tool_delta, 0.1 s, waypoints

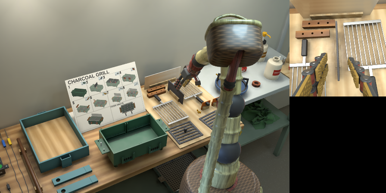R 274 1246 1690, -22 90 38, 86 1 50, 45. Base. Camera 2216, 3 62 78, 100 -5 0

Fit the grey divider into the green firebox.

R501500505500500499500 B500499500
